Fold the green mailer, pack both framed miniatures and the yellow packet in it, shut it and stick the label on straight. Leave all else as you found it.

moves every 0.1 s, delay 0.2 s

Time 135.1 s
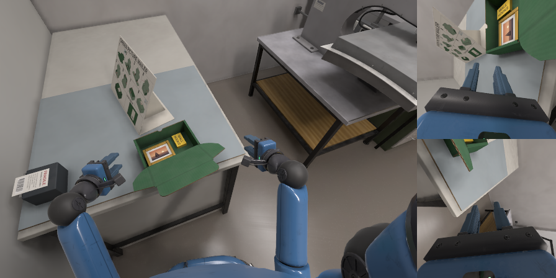C553 R534647356467549581493414550034e548653237 L420647339508550586507586450034e449652225

B499458557
B499463550
B499469542
B499476533
B499483523
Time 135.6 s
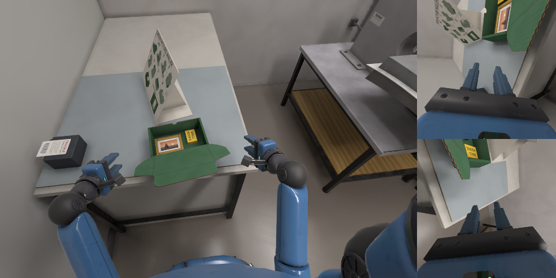C553 R534647356467549581493414550034e550653238 L420647339508550586507586450034e451652224

B499491513
hold
hold
hold
hold
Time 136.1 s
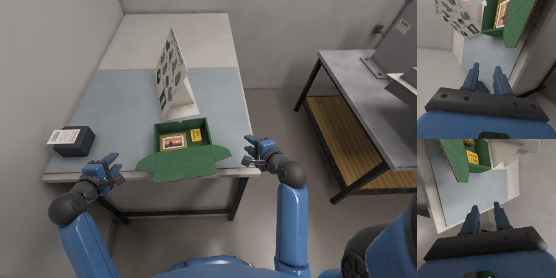C553 R534647356467549581493414550034e548653236 L420647339508550586507586450034e449652225

hold
hold
hold
hold
hold
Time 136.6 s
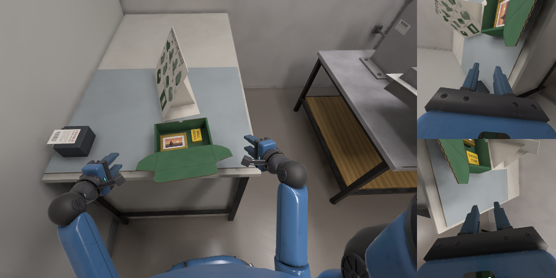C553 R534647356467549581493414550034e548653236 L420647339508550586507586450034e450652225

R494509495 L507509496
R488518489499500500500 L515518493499500500500
R487520487499499500500 L517520492
R490517489499499500500 L514517492
R494510494 L508511495
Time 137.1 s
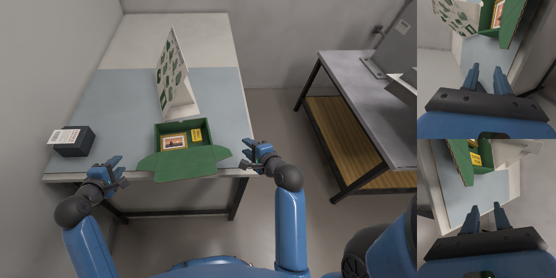C553 R532651353468550580493414551034e549652232 L423651337508550586508586449034e452651220

hold
hold
hold
hold
hold
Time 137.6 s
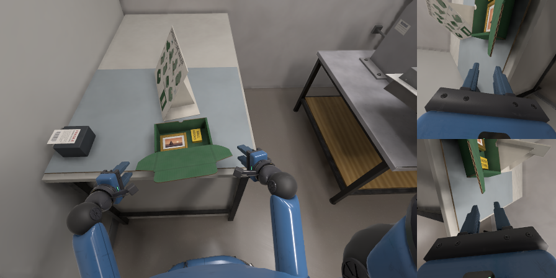C553 R529656351467551580492414551034e550651228 L427656335508550586507586449034e453650215

L500499500
L500499500
hold
hold
L500499500
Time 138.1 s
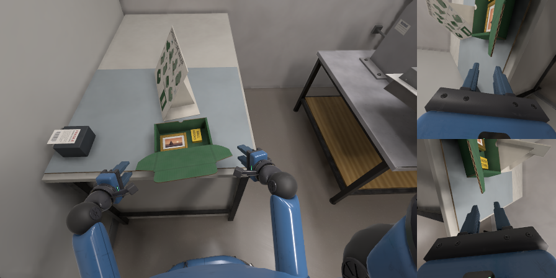C553 R529656351467551579492415551034e550651228 L427656335508550586507586449034e453650215

hold
R492500499500500500496 L507500501500500500496
R477500497 L520500503
R468500495501500500466 L530500505500499500466
R467500494 L532500505
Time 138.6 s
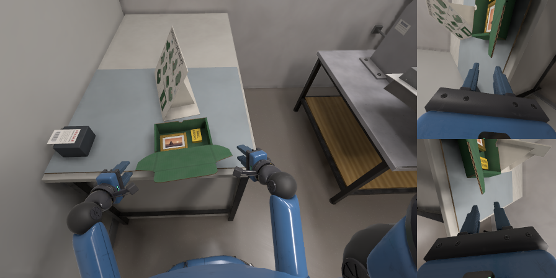C553 R528656351467551579492415551034e551651228 L428656336508550586508586449034e452650215

R474499496500499499500 L526499504500501501500
R484498498500497497500 L516499503500503503500
R489499500501493491500 L510498504498507508500
R488497502502488484500 L510495506496512515500
R487494503503483477500 L512493507495517523500
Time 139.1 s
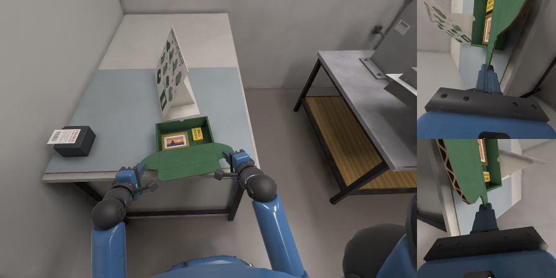C553 R515655349468551580489414550003e556651230 L440656338506551586505586449002e446649211

R485492504504479470500 L513493508494521529500
R482491504504477466500 L515495508492524533500
R481492504503476464500 L516497508491525535500
R479494503503476463500 L517500507490526536500
R479495503503476462500 L517502506489526537500
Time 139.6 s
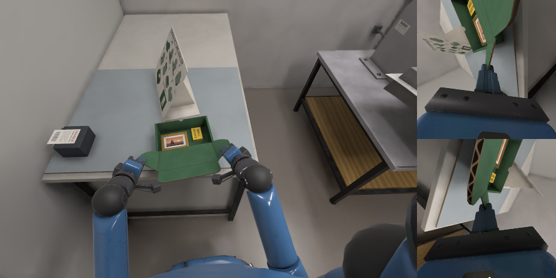C553 R513651351473559576436430532003e553653240 L441650341502558581450571450002e443652223

R479498502502477462500 L516505505488525537500
R480500502503478463500 L515507505488524537500
R482502501503480466500 L512508503489522535500
R485504501502483469500 L510509501490520530500
R489504501501486475500 L507509500491516523500
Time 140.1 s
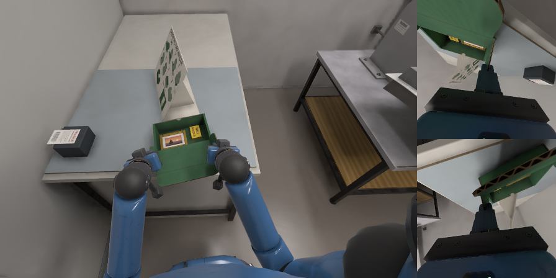C553 R504648352486566574401491489003e547654253 L449646344490565575403509478002e441654236

R493503502500490484500 L504509499493512515500
R499502503499497495538 L499507499496505503537
R503501504496505508500 L494504500498498491500
R508497507494512520500 L489501501501491480500
R512493510493517528500 L485497503503485470500
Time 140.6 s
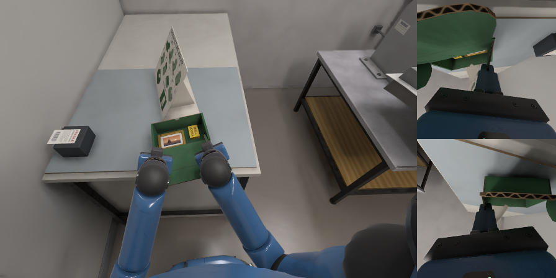C553 R500648351495566575408526471002e545653256 L453647345481565573403474498003e442654240

R516488513493520532500 L480491505504482466500
R521484514494520532500 L475484506505482467500
R525483514495517529500 L473483505505484472500
R527483513496514524500 L471483504504486477500
R521488509498510515500 L477488502502490484500
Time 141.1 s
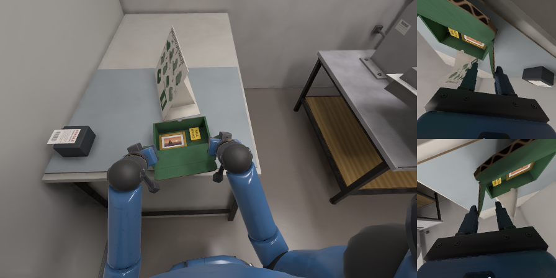C553 R508643356483568572403475501040e546653257 L445643346495567574408526470039e443654240

R510495505499504506500 L489495501501496493500
R502499501500501501500
R500500500
hold
hold
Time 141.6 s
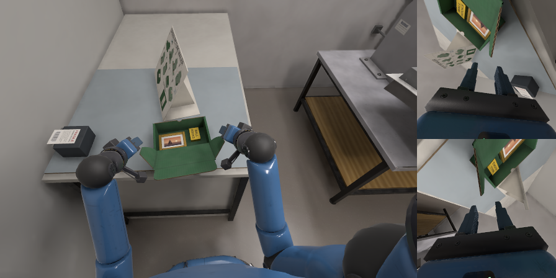C553 R516638360477565572414452516040e547653260 L435638347500565576423548459039e442653244

hold
L500501500
hold
hold
hold
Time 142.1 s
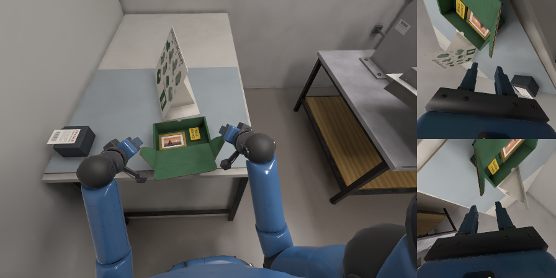C553 R516638360477565572414452516040e547653260 L436639347500565576422548459039e442653244

R500501492501484496490 L497502498501513503505
R501502485502469491500 L495504496502526507500
R502502482503463489500 L494505495502530509500
R501502481503463489500 L494505495502530509500
R501502481503463489500 L494505494502531508500
R502502482503463490500 L494506494503531508500
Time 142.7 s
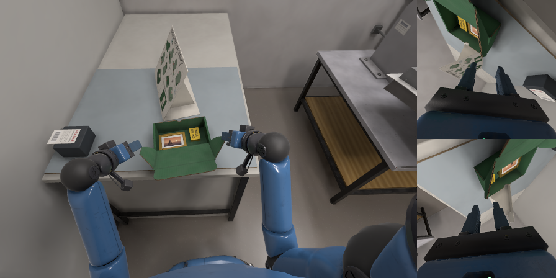C553 R516639355459567562409462481030e548653260 L434640346518564575410541486044e441653244

R502501482508464494500 L494506494504530508500
R502500482514466499500 L494506494507529508500
R502500481517467503500 L495504493514526506500
R502498481519468505500 L497503494520523502500
R502499482520470503500 L500504495522521501500
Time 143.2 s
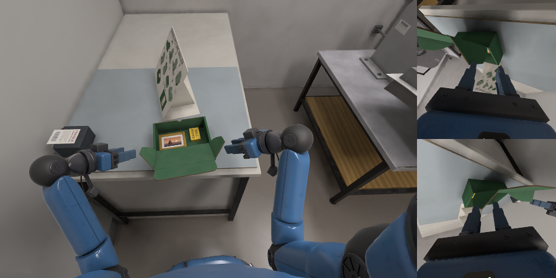C554 R517640344435567535439481423030e551653263 L430643343547564561413526541044e435652250

R502500483522473502500 L502504495523521501500
R501500485524475504500 L505505495523522500500
R499500486525476507500 L508505495524521500500
R496500487526476514500 L509505496526514501500
R494500487527476520500 L510505497529507501500
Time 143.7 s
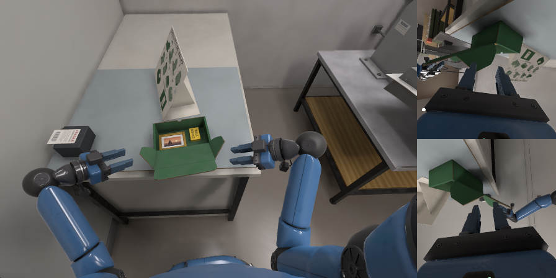C553 R518639336418553519484511402030e552653260 L430645340569543558435502576044e434653249

R493500489529480520500 L510504497531502501500
R491502491531484518500 L509503498531498501500
R489504491531485518500 L508504498532497500500
R487504491529486516490 L508504497532498500500
R479502492518491510500 L508504496532498500500
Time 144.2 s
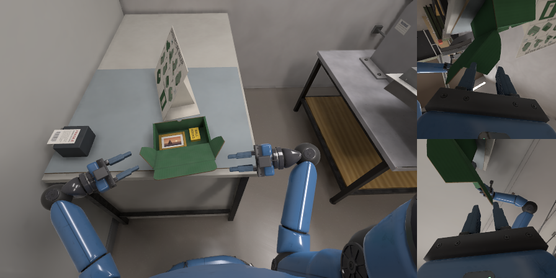C553 R514640329402518500512565425030e551653256 L435648338579509561449455573044e439654242

R473500494506497503470 L507503496530498500500
R478500495501500500500 L504502497518498500500
R487499498498500499500 L502500499506499500500
R494495503487500498500 L501500499
R497490508473500495500
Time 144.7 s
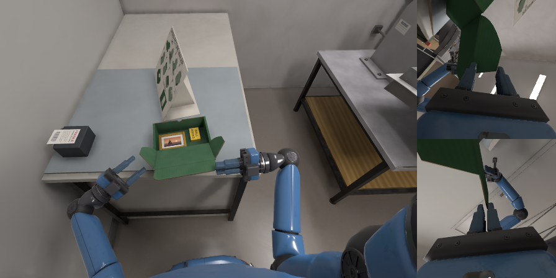C553 R504641325401504489509585448003e550654254 L439650336576476560446425539044e442654238

R498487515461500493500
R497487520453500492500
R495491524448500490500
R495495527445500490500
R495501528445500490500 L500500501
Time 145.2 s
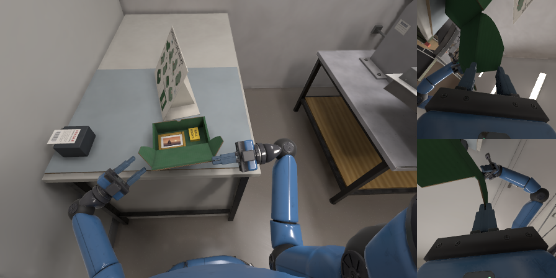C553 R501635331401506486515545412002e551653263 L439650337576475560446425538044e442654238

R495506526446500490500
R496509522452501491500
R497510517460501492500
R498507510474500494500
R499504504487500497500
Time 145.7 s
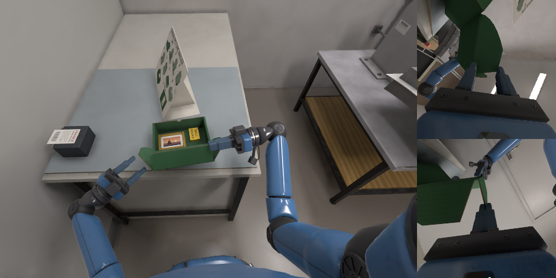C553 R499636344402505479515449415002e551649278 L439650336576475560446425538044e442654238

R500502500495500498500
hold
R500500499499500499500
hold
R501499499501500500538
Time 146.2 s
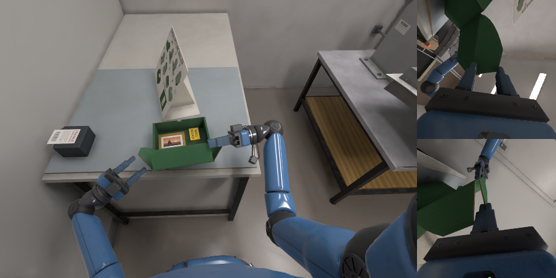C553 R498638347402504479512429431002e551648281 L439650336576475560446425538044e442654238

R502496494513500502500
R503492489526500504500
R507490485536500506500
R513491483541500507500
R520494484541500507500
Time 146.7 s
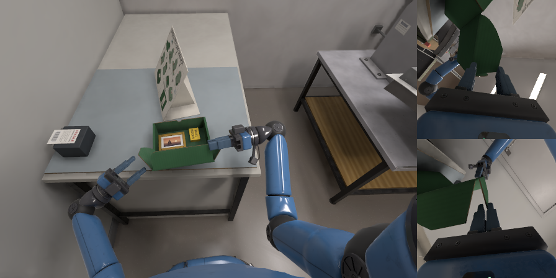C553 R499636344402506480514450414016e551649279 L439650336576475560446425538044e442654238

R526498487537501507508
R531499494533507507500
R533500501530514508500
R525505506526516508500
R513511509524515507500
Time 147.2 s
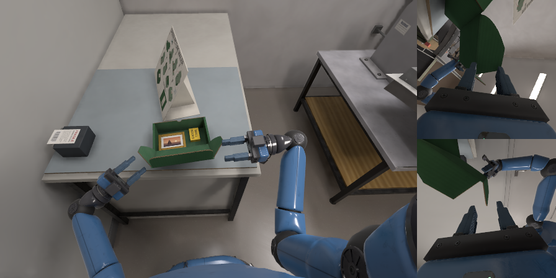C553 R513634338400505493508520402045e553652269 L439650336576475560446425538044e442654238

R501519514525516507500
R493525518528517508500
R489529520529518509500
R489528518528518508500
R494518511517512505500
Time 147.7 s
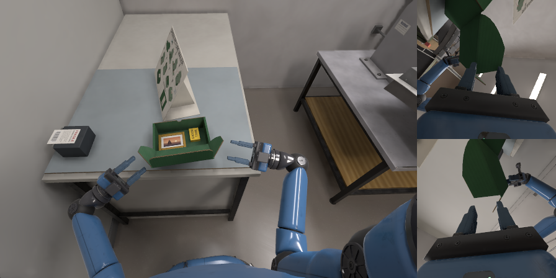C553 R516643345403486522475563427045e551653256 L439650337576475560446425538044e442654238

hold
R500500501501501500500
hold
hold
R486498499498501499500 L510498507498501499500
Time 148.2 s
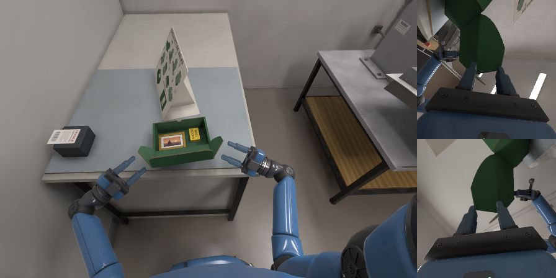C553 R514650349408475531461575446045e550654254 L439650336576475560446425538044e442654238

R474496499496502499500 L519496513496502499500
R474497498497501500500 L520497510497502500500
R480498499497500500500 L518498505498501500500
R485496503493500499500 L513496507493500498500
R482492507487498498500 L515492513487501497500
